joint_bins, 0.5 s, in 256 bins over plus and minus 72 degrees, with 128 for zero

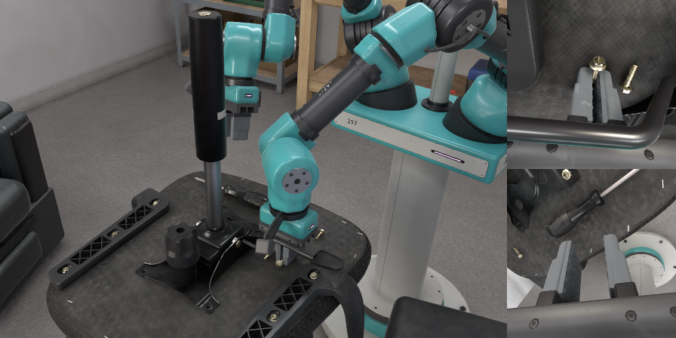R joints -10 33 117 -41 21 -114, 621 -172 931, 27 15 -95, -33 -91 -23, 26. L joints -15 63 79 -26 48 -140, 732 68 803, -1 0 -100, 9 -100 0, 4. Camera 1319 519 1450, -63 -57 -53, -67 74 0

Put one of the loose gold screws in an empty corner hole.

128 128 128 128 128 128 71 128 122 125 146 131 158 0
